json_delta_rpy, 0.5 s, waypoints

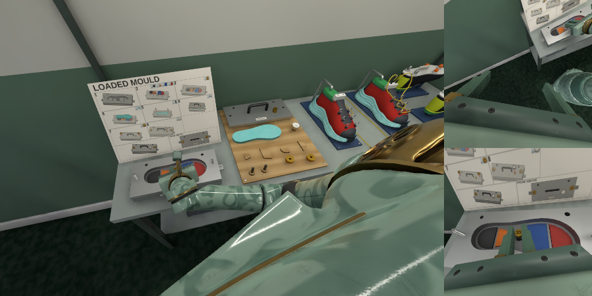R 475 -113 47, 80 -17 -57, -20 -98 1, 15. L 365 324 399, 53 -20 -83, -77 -53 -36, 110. Base. Head -37 52. Camera 109 -45 591, 49 -37 -79, -60 -80 0

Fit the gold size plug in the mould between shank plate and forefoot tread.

{"right": {"position": {"x": -0.5, "y": 2.7, "z": -8.9}, "rotation": {"roll": -0.1, "pitch": 0.0, "yaw": -0.1}, "grip": 0.00}, "left": {"position": {"x": -0.2, "y": -0.2, "z": 0.1}}, "base": {"forward": 0.1, "left": 0.0, "turn_left": 0.0}}
